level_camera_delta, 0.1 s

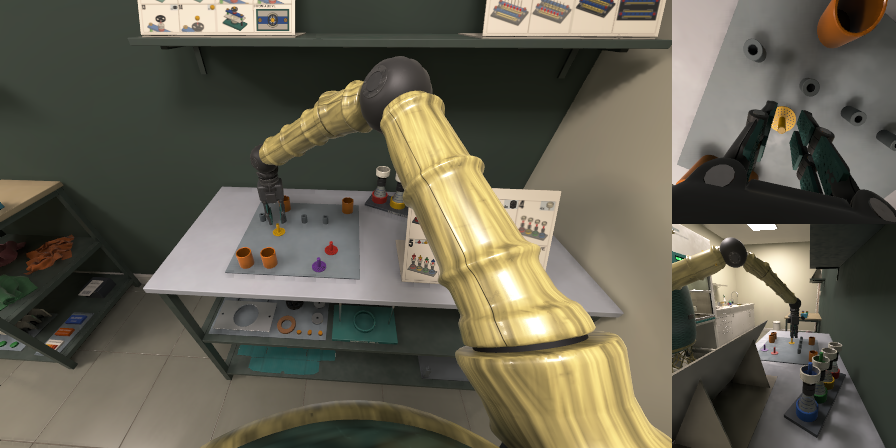R -223 571 721, 0 100 0, 98 0 20, 30. Base. Head -13 40. Camera 644, 0 64 76, 100 0 0

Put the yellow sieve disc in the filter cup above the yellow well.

R502518502 B500500500
